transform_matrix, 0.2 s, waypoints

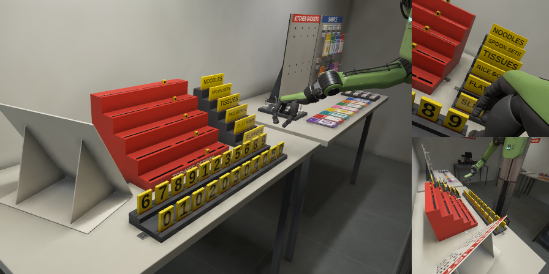R 382 -352 135, 24 10 -97, 87 -47 17, 19, tips 15 29 124, 24 63 125, 6 64 125, -10 40 66. Base. Camera 387 883 526, 20 -91 -36, -97 -24 7
matrix: 0.435 0.868 0.240 0.382 0.879 -0.468 0.096 -0.352 0.195 0.169 -0.966 0.135; gripper: 0.019; thumb: 0.015 0.029 0.124; index: 0.024 0.063 0.125; middle: 0.006 0.064 0.125; ring: -0.010 0.040 0.066
base: 0.000 0.000 0.000

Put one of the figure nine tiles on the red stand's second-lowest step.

matrix: 0.440 0.864 0.244 0.383 0.876 -0.473 0.092 -0.356 0.195 0.173 -0.965 0.135; gripper: 0.005; thumb: 0.016 0.036 0.123; index: 0.023 0.060 0.125; middle: 0.006 0.061 0.124; ring: -0.010 0.040 0.063
